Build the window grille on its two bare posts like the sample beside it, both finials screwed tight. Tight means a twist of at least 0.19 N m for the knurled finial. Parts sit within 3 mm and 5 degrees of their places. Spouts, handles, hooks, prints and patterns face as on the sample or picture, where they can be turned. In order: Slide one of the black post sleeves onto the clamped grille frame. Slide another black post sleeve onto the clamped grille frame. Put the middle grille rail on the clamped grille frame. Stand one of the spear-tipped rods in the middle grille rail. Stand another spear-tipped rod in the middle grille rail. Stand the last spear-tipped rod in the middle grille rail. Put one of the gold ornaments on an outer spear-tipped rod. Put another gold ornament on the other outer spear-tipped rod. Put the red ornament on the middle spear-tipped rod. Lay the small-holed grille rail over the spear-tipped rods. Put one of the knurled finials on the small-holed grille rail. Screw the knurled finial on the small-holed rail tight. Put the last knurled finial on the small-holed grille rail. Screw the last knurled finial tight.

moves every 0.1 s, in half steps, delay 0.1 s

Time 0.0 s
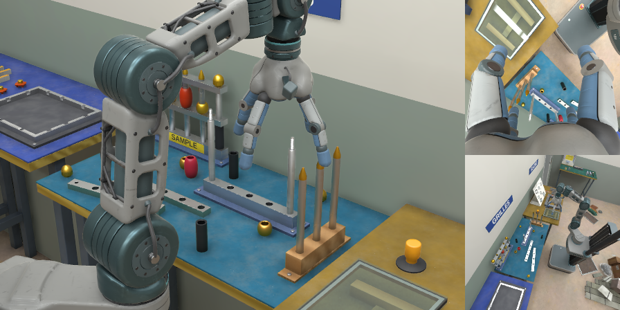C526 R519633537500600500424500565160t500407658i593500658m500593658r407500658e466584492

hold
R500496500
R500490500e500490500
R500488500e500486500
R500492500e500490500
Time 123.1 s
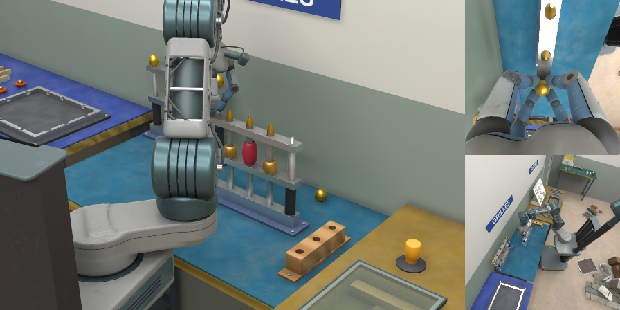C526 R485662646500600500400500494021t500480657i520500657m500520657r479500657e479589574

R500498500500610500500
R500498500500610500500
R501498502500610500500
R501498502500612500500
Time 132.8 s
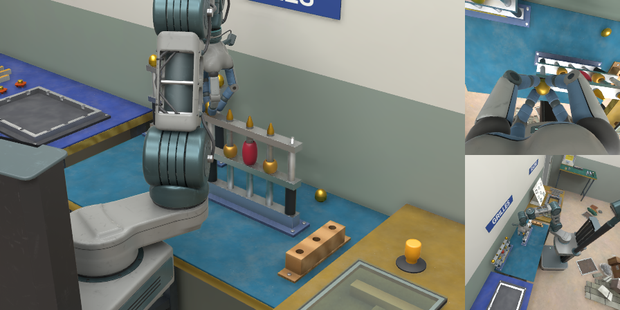C526 R484661646500600500518500402021t500481657i520500657m500520657r481500657e476586575

hold
hold
R502496499500506500500t500515492i477500487m500476487r524500486
R500496500500502500500t500505497i492500496m500492496r508500496
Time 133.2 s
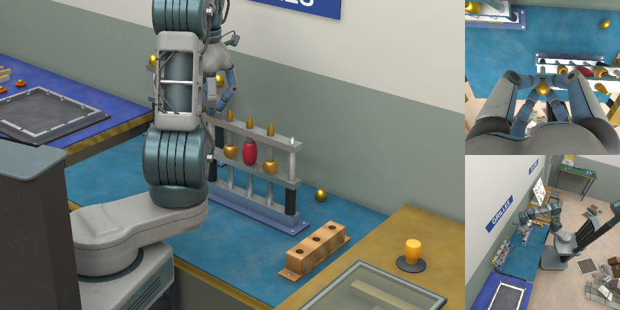C526 R484661646500600500512500401021t500481657i520500657m500520657r480500657e475585575

R500496500500462500500t500499500i501500500m500501500r499500500
R500496500500414500500t500497500i503500500m500503500r497500500
R502496499500390500500t500496500i504500500m500504500r496500500e512506496
R502498499500386500500
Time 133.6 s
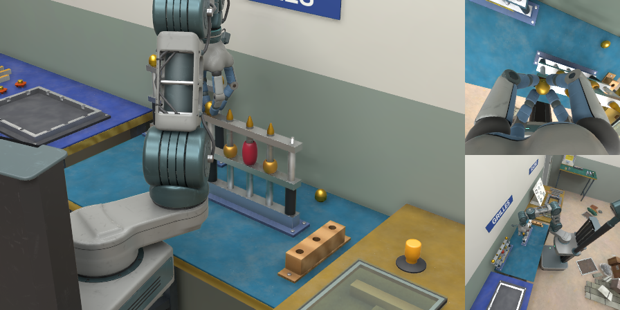C526 R484661646500600500548500412027t500478657i523500657m500524657r477500657e476585575

R501502497500388500500i501500500
R498502501500386500500t500499500r498500500
R498500501498386501500t500499500i501500500
R502500499498386501500t500498500m500501500
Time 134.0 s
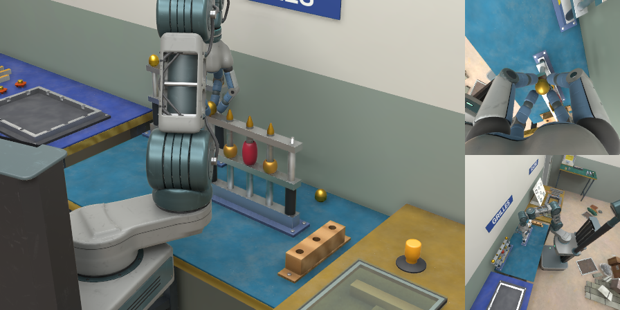C526 R485661646500600500597500477032t500475657i525500657m500526657r475500657e477586574

R500500500500386500500i502500500r499500500
R500500500500388500500m500501500r499500500
R500500500500388500500
R500500500500386500500e507510496
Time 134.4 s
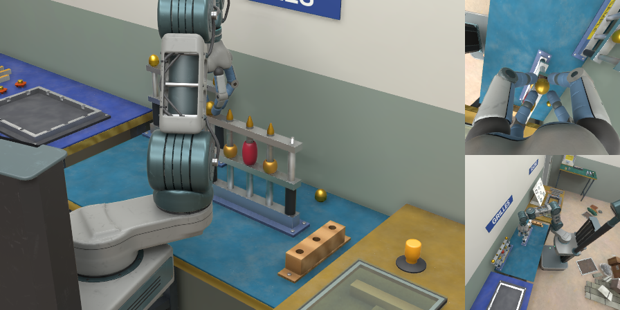C526 R485661646500600500583500556034t500473657i527500657m500527657r473500657e478587575

R500500500500386500500
R501500497500386500500
R500500500500386500500
R500500500500388500500
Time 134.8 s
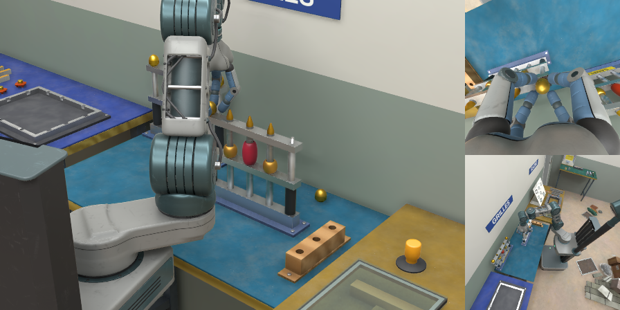C526 R485661646500600501513499599035t500473657i527500657m500527657r473500657e479588574

R500500500500388500500
R498500501500386500500
R498500501500386500500
R500498500500386500500
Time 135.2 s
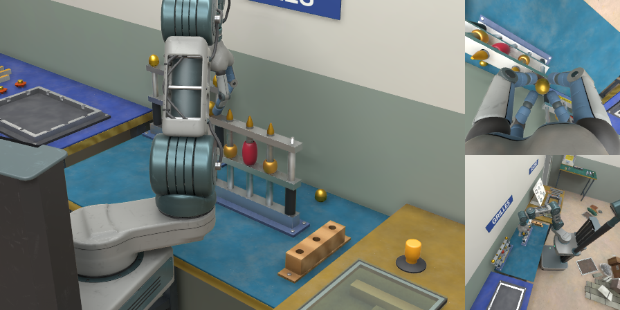C526 R484661646500600501436499576035t500473657i527500657m500527657r473500657e479588574

R500498500499388498500
R500500500499388498500
R500500500500386500500e504508498
R502500499500386500500
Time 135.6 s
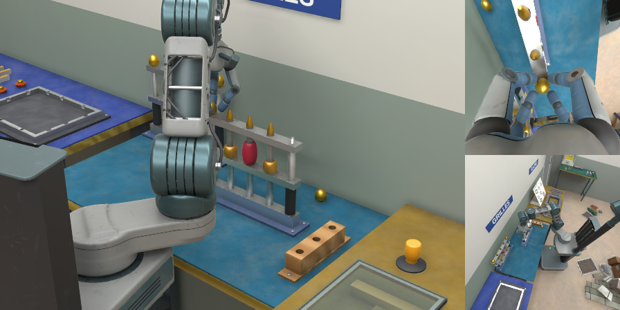C526 R484661646500600500400500504035t500473657i527500657m500527657r473500657e479589574

R502500499500386500500
R498500501500386500500
R498500501500388500500
R500500500500398500500t500503500i496500500m500495500r505500500
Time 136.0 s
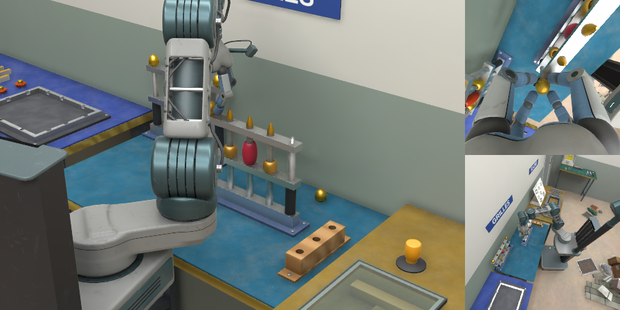C526 R485661646500600500430500428035t500473657i527500657m500527657r473500657e479590574

hold
R500500500500502500500t500503501r505500500
R500498500502556499500t500503501i496500501m500495500r505500500
R500498500502592499500t500504500m500501500r502500500
